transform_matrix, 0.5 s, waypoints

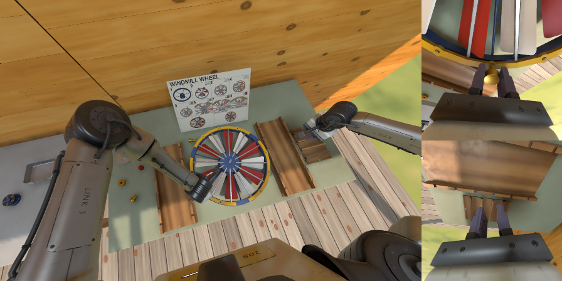R 356 -508 193, 0 1 -100, 95 32 1, 22. L 253 19 108, 0 1 -100, -92 -40 0, 27. Base. Head -15 69. Camera 214 -14 801, 35 -9 -93, -26 -97 0
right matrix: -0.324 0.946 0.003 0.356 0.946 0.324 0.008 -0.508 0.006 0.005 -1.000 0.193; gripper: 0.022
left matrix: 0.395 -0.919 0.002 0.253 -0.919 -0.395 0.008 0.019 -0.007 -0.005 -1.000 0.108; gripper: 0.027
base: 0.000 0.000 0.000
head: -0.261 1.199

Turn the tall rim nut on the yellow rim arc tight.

right matrix: -0.324 0.946 0.003 0.356 0.946 0.324 0.007 -0.508 0.006 0.005 -1.000 0.193
left matrix: -0.273 -0.962 -0.003 0.252 -0.962 0.273 0.004 0.018 -0.003 0.004 -1.000 0.110; gripper: 0.000
